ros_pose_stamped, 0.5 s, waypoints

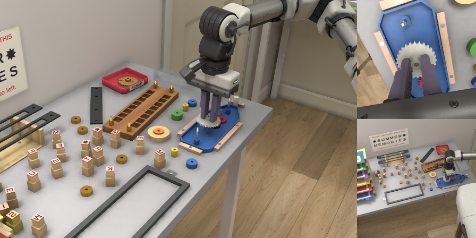R 586 157 57, 0 0 -100, 99 13 0, 15. Camera 60 888 602, 55 -65 -53, -74 -67 5
pose: {position: {x: 0.5859, y: 0.1566, z: 0.0571}, orientation: {x: 0.660, y: 0.751, z: 0.001, w: 0.000}}
gripper: {position: 0.0146}

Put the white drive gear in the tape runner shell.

pose: {position: {x: 0.5859, y: 0.1564, z: 0.0445}, orientation: {x: 0.660, y: 0.751, z: 0.001, w: 0.000}}
gripper: {position: 0.0096}
